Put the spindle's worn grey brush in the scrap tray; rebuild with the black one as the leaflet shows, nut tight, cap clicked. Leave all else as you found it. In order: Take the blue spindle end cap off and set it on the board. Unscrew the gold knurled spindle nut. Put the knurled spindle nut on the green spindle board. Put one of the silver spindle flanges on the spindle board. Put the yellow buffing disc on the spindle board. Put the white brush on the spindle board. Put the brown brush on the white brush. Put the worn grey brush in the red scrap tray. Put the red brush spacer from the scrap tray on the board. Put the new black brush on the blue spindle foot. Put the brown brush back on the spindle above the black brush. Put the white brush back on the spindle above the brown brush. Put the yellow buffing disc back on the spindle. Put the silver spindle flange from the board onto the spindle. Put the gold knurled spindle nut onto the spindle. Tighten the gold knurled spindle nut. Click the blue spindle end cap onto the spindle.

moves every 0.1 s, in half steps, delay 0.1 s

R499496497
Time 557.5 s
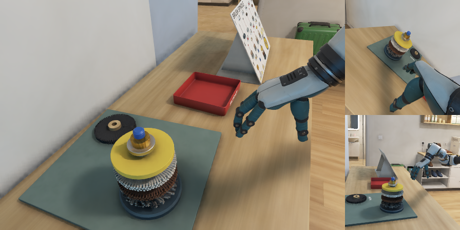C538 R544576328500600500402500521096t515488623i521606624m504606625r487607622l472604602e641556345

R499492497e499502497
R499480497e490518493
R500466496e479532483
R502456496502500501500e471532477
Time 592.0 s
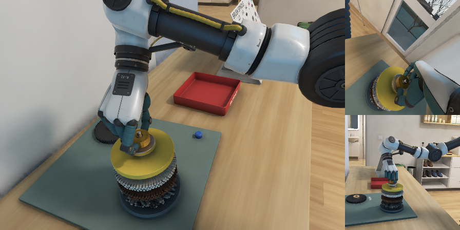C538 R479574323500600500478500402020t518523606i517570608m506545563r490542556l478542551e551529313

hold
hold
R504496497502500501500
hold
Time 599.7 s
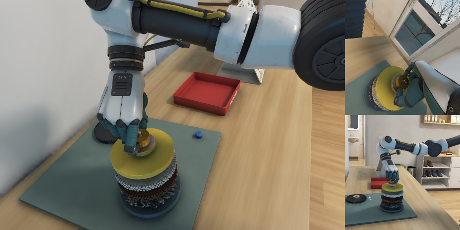C538 R479574323499600500489500401024t518520607i517572608m506545562r490542556l478542551e547522311

R505496498501542498500t498499500i499503500m500499506l501497504
R506494496500544500500m500500506r500499507l500499504
R504496497500546500500i500499500m500500506l501500502
R504496497500562500500m500500505r500500504l500500502
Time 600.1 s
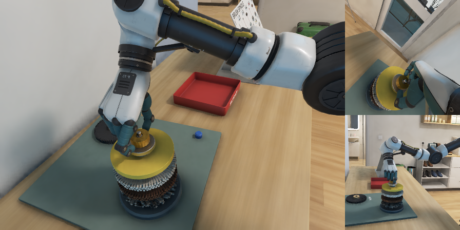C538 R479574324500600500460500408028t516518607i516577608m506544569r490540562l478540555e556535314

R503498499499582502500m500500504r500500502
R504498500499598502500m500500502r500500502l500500502
R504496497500606500500
R502496496500610500500l501500502
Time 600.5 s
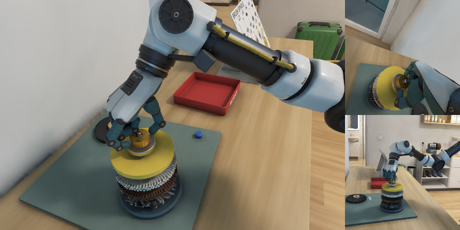C538 R480574324500600500415500447027t516518607i516576608m506544574r490540566l478540557e569548317

R502496496499612502500
R502496496500610500500
R504498497500612500500l500500501
R503498499501612498500
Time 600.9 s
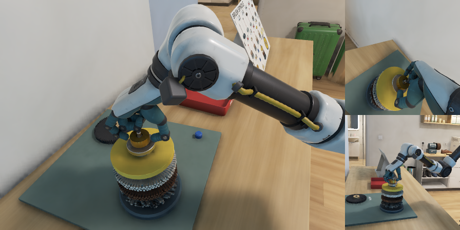C538 R480574324500600499403500523027t516518607i516576608m506544574r490540566l479539559e574559306

R504498497501612498500
R502496496502612496500
R503496495502610496500
R503496495502612496500
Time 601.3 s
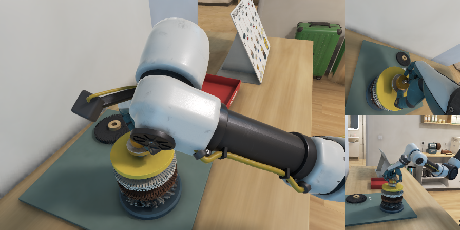C538 R480574324499600499449501586027t516518607i516576608m506544574r490540566l478540559e567558289

R503498495501610498500
R503496495501606498500
R504494497501594498500
R502494496501582498500
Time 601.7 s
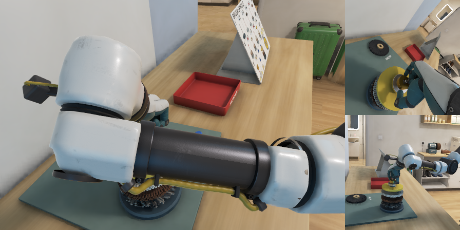C538 R480574323499600499522501597027t516518607i516576608m506544574r490540566l478540559e553546282

R504494497501552498500
R504494497501522498500
hold
hold
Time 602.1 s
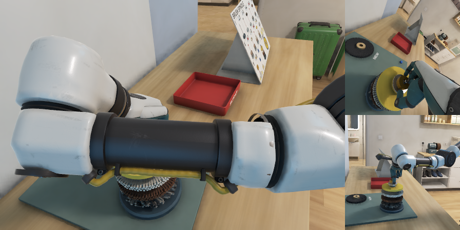C538 R480574323500600500552500586027t516518607i516576608m506544574r490540566l478540559e545533282

R504496497
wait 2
Rt501505500i501495500
R504496497500498500500
Ri501495500
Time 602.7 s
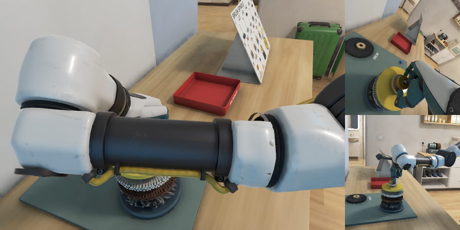C538 R480574323500600500551500586024t516520607i517573608m506544574r490540566l478540559e545533282

Rt500498500i501495500
Rt499499499i500498499
R501496498499494502500t499503499i500495498m500500498r500500498l501500499
R501496498499466502500t500508498i501492496m500500497r500500497l501500497
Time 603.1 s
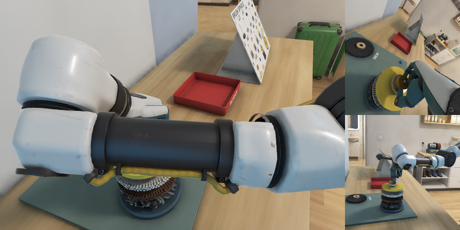C538 R481574323500600500550500586022t516520607i517570608m506544574r490540566l478540559e545534282

R501496498502436501500t501508498i502491496m500500497
R503496499502414501500t501509497i502489496m500500497r500500497
R503496499500400500500m500500497r500500497l500500498
R501496498500392500500m500500497l500500498
